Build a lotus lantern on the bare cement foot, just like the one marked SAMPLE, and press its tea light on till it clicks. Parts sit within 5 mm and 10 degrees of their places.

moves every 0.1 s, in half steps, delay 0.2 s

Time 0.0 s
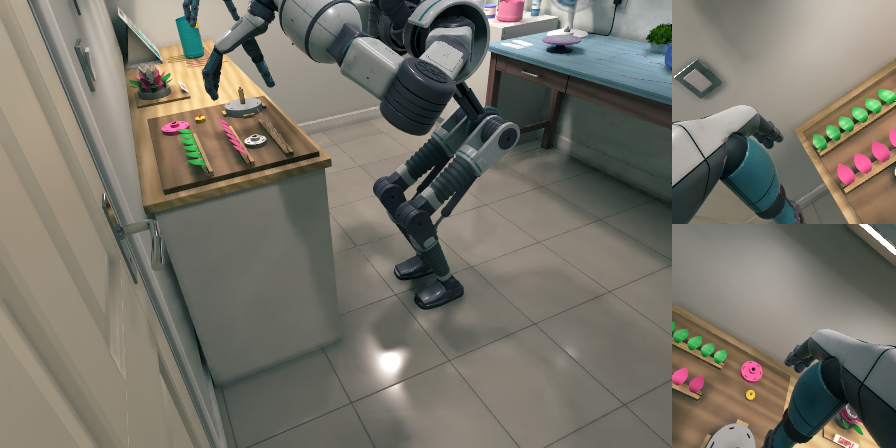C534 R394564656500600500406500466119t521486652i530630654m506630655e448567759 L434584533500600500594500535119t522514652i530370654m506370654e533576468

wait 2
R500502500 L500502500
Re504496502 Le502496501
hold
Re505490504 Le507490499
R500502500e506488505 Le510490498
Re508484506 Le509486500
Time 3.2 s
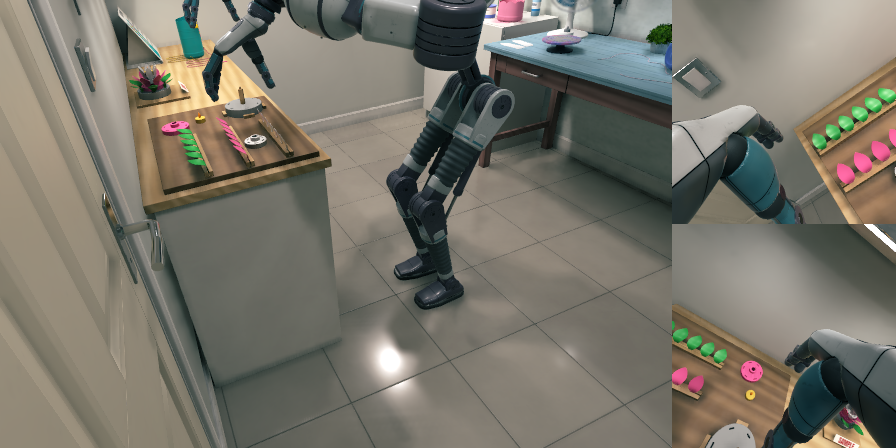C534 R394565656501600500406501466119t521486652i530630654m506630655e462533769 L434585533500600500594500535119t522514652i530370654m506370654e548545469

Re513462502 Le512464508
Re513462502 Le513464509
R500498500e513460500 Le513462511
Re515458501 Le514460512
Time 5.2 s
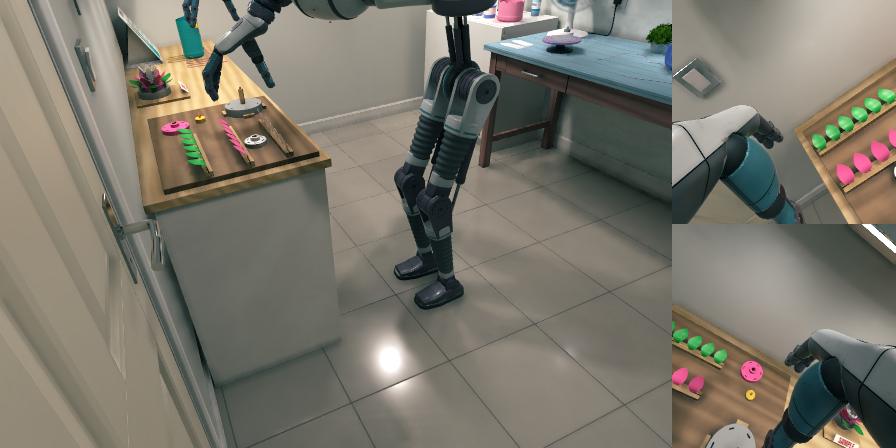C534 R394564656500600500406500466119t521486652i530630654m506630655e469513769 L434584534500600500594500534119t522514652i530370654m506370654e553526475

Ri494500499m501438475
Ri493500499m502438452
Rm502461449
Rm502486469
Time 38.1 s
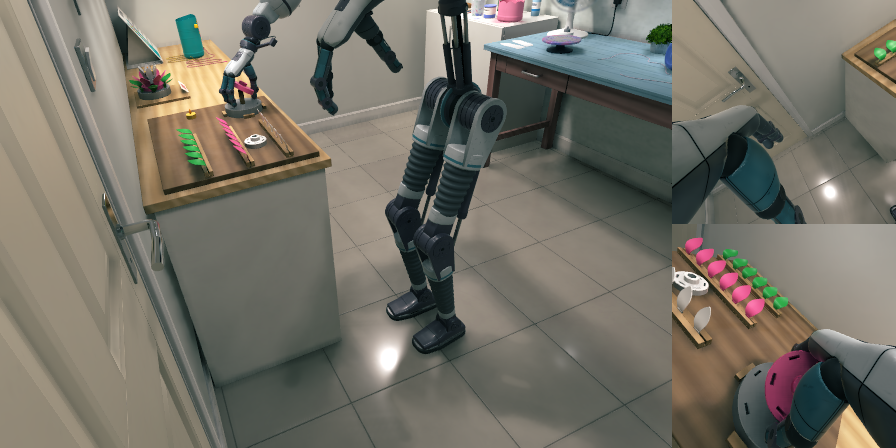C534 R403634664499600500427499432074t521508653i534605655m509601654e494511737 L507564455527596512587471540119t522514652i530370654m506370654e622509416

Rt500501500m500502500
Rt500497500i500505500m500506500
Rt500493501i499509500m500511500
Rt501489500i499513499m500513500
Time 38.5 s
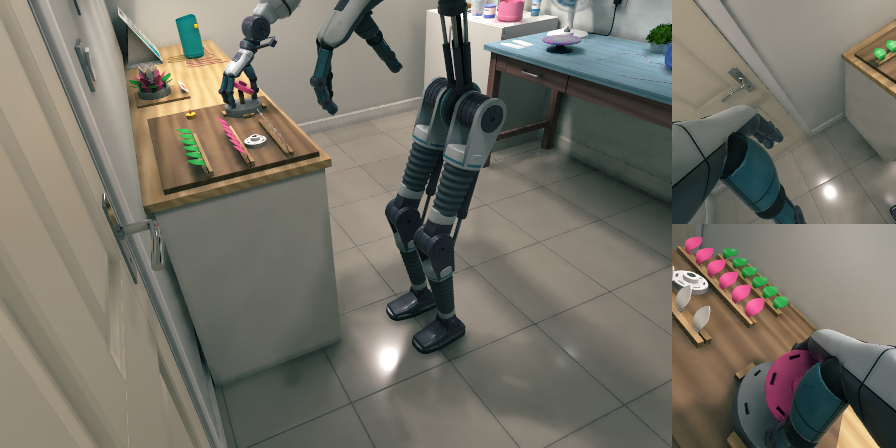C534 R403634664499600500426499432079t521507652i534608655m509604654e494511736 L507564455527596512587471540119t522514652i530370654m506370654e622509416

Rt501485500i499513499m500513500
Rt501488499i500511499m500508500
Rt500498500i500502500m500507500
Rt500504501i501498501
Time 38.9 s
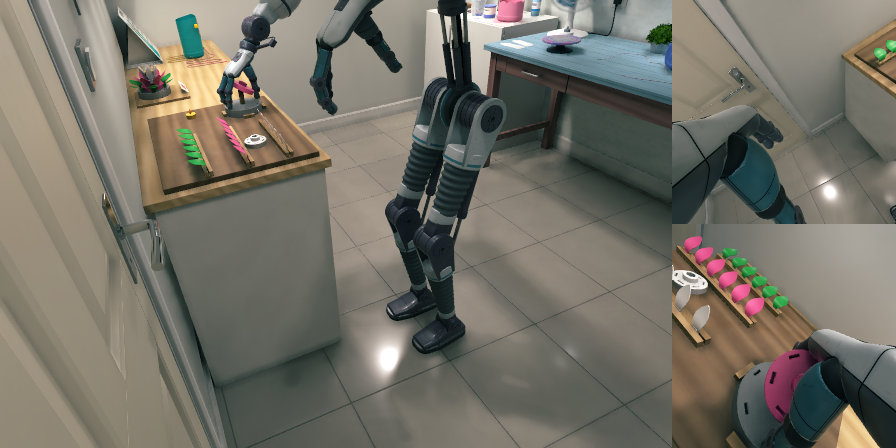C534 R403635664499600500426499432110t522491653i533625654m509618654e494511736 L507564456527596512587471540119t522514652i530370654m506370654e622509416

Ri501496501
R500498500i501497501m500502501
R500492500t500503501i500497501m500498501
R500490500t500506501i499497501m500495500
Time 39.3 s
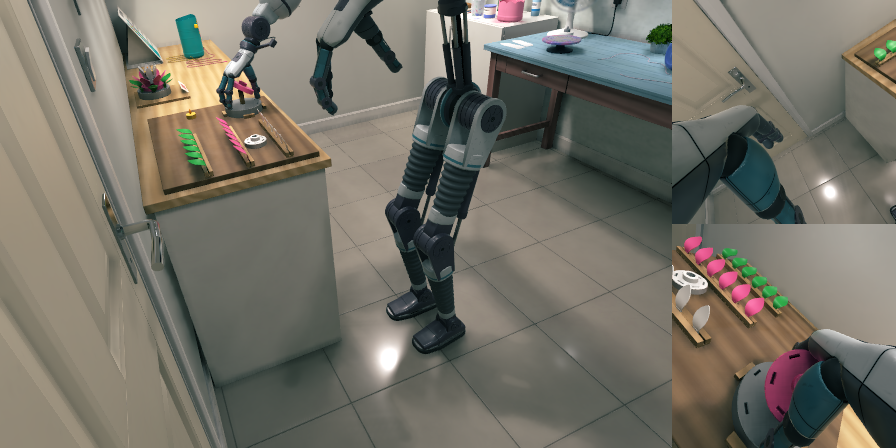C534 R403635664499600500426499432107t522495654i534622655m509622654e494511736 L507564455527596512587471540119t522514652i530370654m506370654e622509416

Rt500506501
Rt500505500i500498500m500497500
Rt500504500i500498500
Rt500504500i500498500m500497500
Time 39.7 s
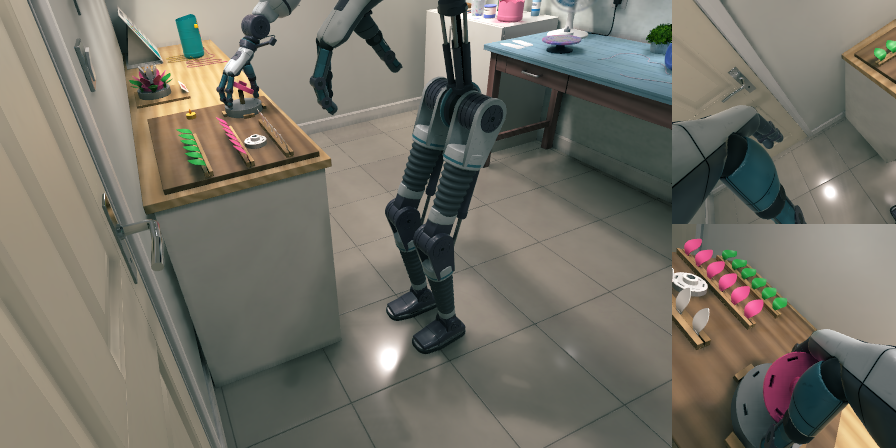C534 R403633664499600500426499432096t522502654i533619656m509617655e495511737 L507564456527596512587471540119t522514652i530370654m506370654e622509416

Rt499501500m500498500
R500498500t499499500m500499500
R501484498t499498499i500500499
R501458498t500498499m500501500
R504438487500494500500t500494499i500503499m500505500e533492514
R510428465500484500500e528496511
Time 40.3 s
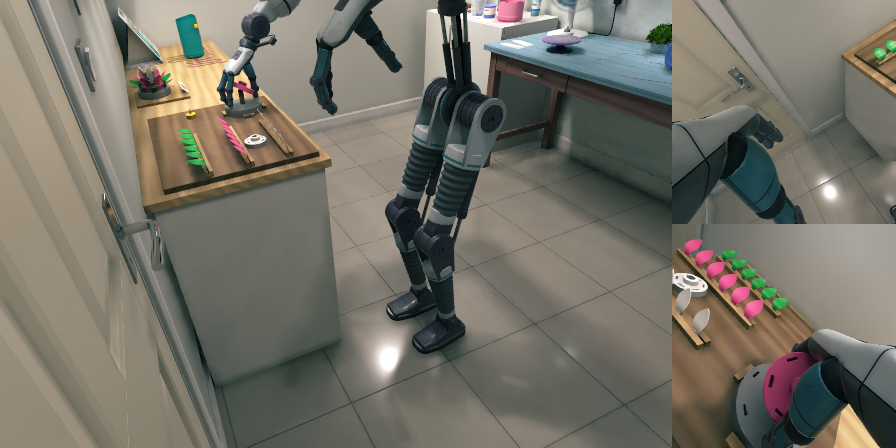C534 R403631664499600500426499432094t521502654i533617655m509615655e497510738 L506564456527596512587471540119t522514652i530370654m506370654e622509416

R516434432500470500500t500503500i500496500m500495500e504500502
R523458402501456498500t500501500m500495500e469508487
R528478380501448498500t500499500i500494500m500495500
R527488368501444498500t500497500i500495500m500496500
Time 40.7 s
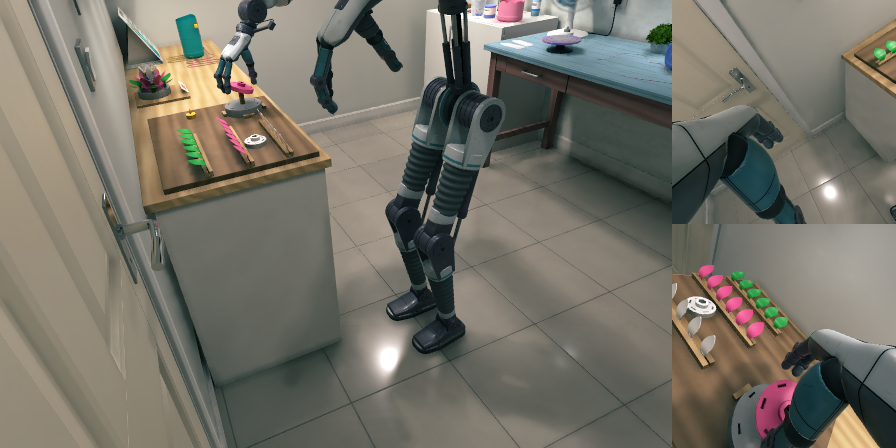C534 R406617655498600500437499422096t521499653i533616655m509615655e497510738 L507564456527596512587471540119t522514652i530370654m506370654e622509415

R530494366499442497500t500504500i500499500m500499499
R535502366499440497500t500501500i500499500m500499500
R532502366498440499500t500504500i500499500m500499500
R530500366499440497500t500504500i500498500e393522427
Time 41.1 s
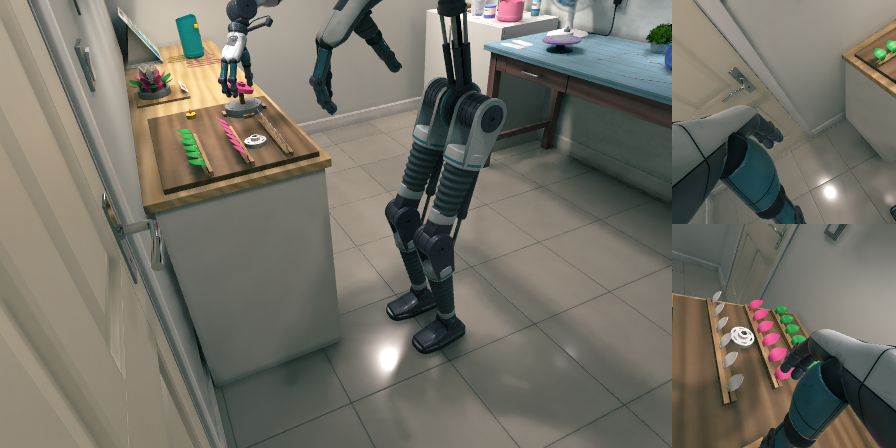C534 R412615628499600500473500404092t521500653i533612655m509611654e481514730 L506564455527596512587471540119t522514652i530370654m506370654e622509415

R529504367501442498500e391520418
R528508371500444500500t500501500e396522411
R529532392501452498500t500503500i500498500m500498500e409530413
R521552417499464497500t500501500i501500500m501500500e429534423
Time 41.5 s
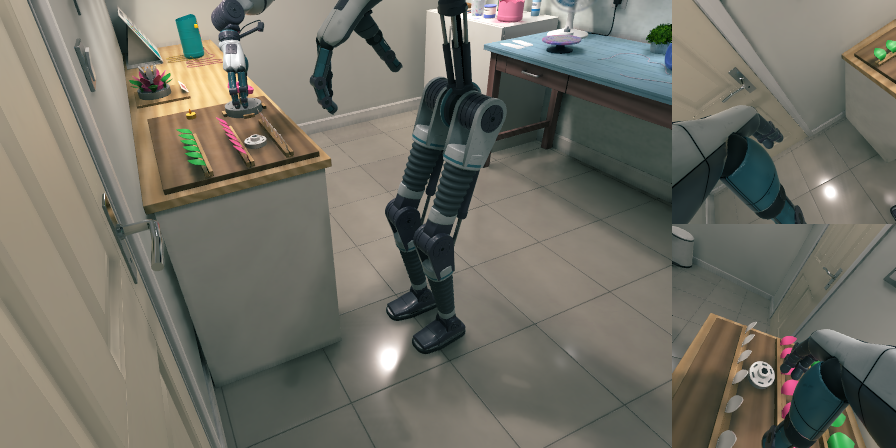C534 R418616601499600500516500401087t521504653i533610655m509610654e459519714 L507564456527596512587471540119t522514652i530370654m506370654e622509415

R513566451501478498500i500499500m500499500e451534440
R504560478t500501500i500501500m500501500e475526465
R501540494499498502500
R502518501
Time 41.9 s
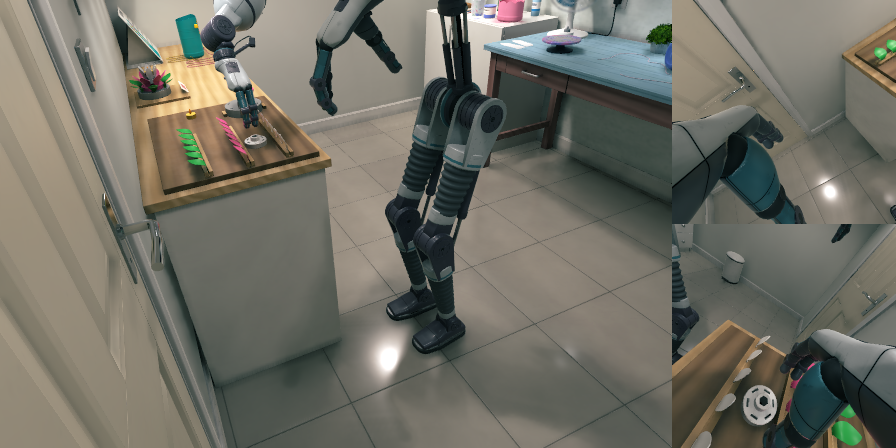C534 R422626585500600501538501408084t521505653i534609655m509610654e448525701 L506564455527596512587471540119t522514652i530370654m506370654e622509415

R502502501
hold
hold
R506510501498500499500
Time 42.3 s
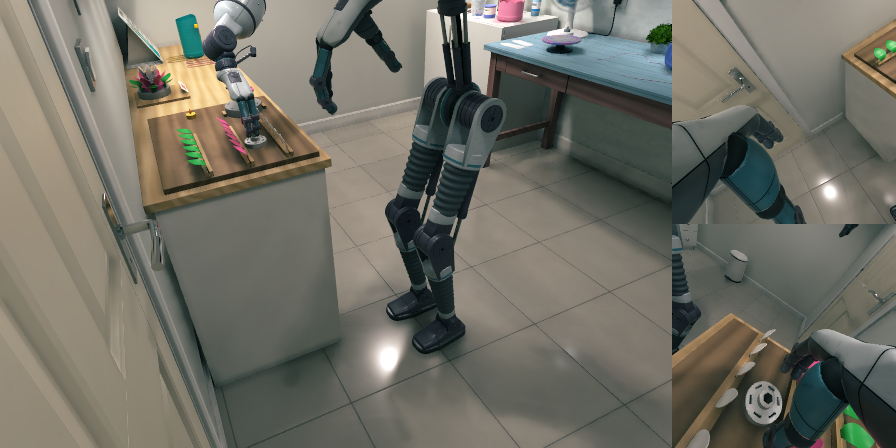C534 R422630585500600500538500408084t521506653i534610655m509610654e448526701 L507564456527596512587471540119t522514652i530370654m506370654e622509416

R514520503
R516534503
R511542501
R507544499
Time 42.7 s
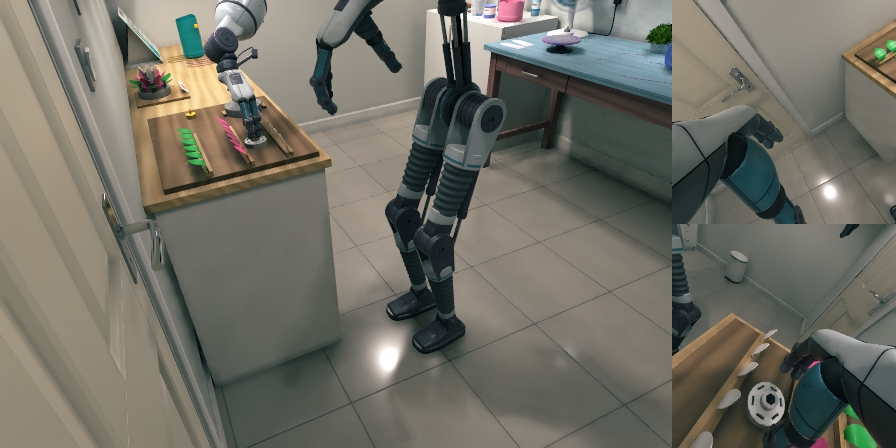C534 R424633586500600500538500408084t521506653i534610655m509610654e448528701 L507564455527596512587471540119t522514652i530370654m506370654e622509415

R501538498
R497526501
R499516502
hold
